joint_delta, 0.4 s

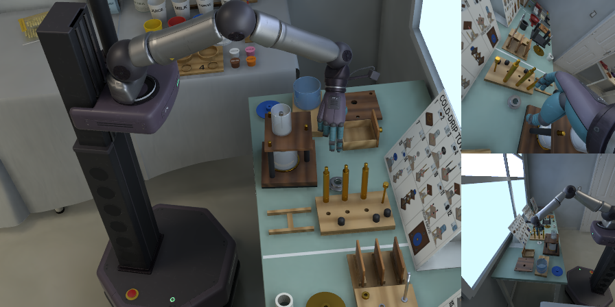R joints 0 65 27 67 116 -80 -45, 637 19 176, 0 -5 -100, -2 -100 5, 68, tips 15 5 124, 24 88 126, 6 88 125, -10 40 66, -21 39 59. Torso joints 784. Base. Camera 726 -1293 1490, -21 66 -72, 97 20 -10

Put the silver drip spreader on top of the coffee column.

R513639484396500539542501t500499500i500500500m500501500r500500500l500500500 B500500500
